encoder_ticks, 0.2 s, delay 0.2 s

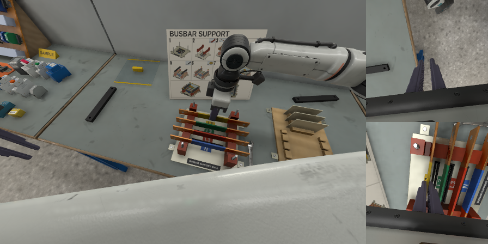R joints 82 44 -87 114 84 -90 2, 408 -169 50, 0 -1 -100, -92 38 0, 5. L joints 127 92 -114 128 -83 101 -76, 310 390 141, 0 0 -100, -92 39 0, 16. Torso joints 327. Base. Camera 138 -10 473, 52 -7 -85, -14 -99 0
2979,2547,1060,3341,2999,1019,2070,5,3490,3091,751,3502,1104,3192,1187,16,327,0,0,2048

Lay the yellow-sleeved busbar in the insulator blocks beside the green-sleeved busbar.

2970,2552,1059,3340,2992,1030,2065,16,3489,3091,750,3502,1104,3191,1187,16,327,0,0,2048
